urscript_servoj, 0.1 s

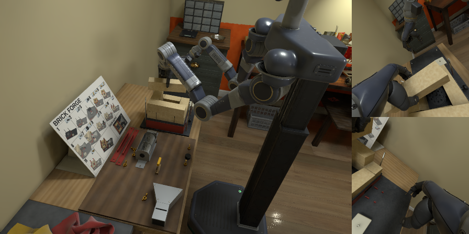R joints 69 28 -42 105 33 -88 -14, 460 -384 193, 0 0 -100, 100 0 0, 64, tips 15 7 125, 24 86 125, 6 86 125, -10 40 66, -21 39 59. L joints -32 51 3 71 24 -95 -41, 493 -138 252, 0 0 -100, -20 98 0, 43, tips 15 -18 124, 24 -75 125, 6 -76 125, -10 -42 56, -22 -41 51. Torso joints 668. Base. Camera 276 930 832, 12 -80 -59, -98 -20 8
servoj([1.2067, 0.4912, -0.7386, 1.8286, 0.5744, -1.5383, -0.2444]) # right
rq_move(85) # right
set_thumb([0.015, 0.007, 0.125]) # right
set_index([0.024, 0.086, 0.125]) # right
set_middle([0.006, 0.086, 0.125]) # right
set_ring([-0.010, 0.040, 0.066]) # right
set_little([-0.021, 0.039, 0.059]) # right
servoj([-0.5608, 0.8889, 0.0606, 1.2459, 0.4211, -1.6664, -0.7142]) # left
rq_move(141) # left
set_thumb([0.015, -0.018, 0.124]) # left
set_index([0.024, -0.075, 0.125]) # left
set_middle([0.006, -0.076, 0.125]) # left
set_ring([-0.010, -0.042, 0.056]) # left
set_little([-0.022, -0.041, 0.051]) # left
set_torso([0.668])
set_base([0.000, 0.000, 0.0000])

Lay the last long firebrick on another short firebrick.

servoj([1.2069, 0.4906, -0.7386, 1.8296, 0.5745, -1.5387, -0.2444]) # right
set_thumb([0.015, 0.007, 0.124]) # right
set_ring([-0.010, 0.040, 0.065]) # right
servoj([-0.6268, 0.9727, 0.0302, 1.0972, 0.4640, -1.6160, -0.7643]) # left
rq_move(181) # left
set_thumb([0.020, -0.064, 0.106]) # left
set_index([0.021, -0.050, 0.118]) # left
set_middle([0.005, -0.051, 0.116]) # left
set_ring([-0.010, -0.041, 0.056]) # left
set_little([-0.021, -0.041, 0.051]) # left
set_base([0.000, 0.000, 0.0003])
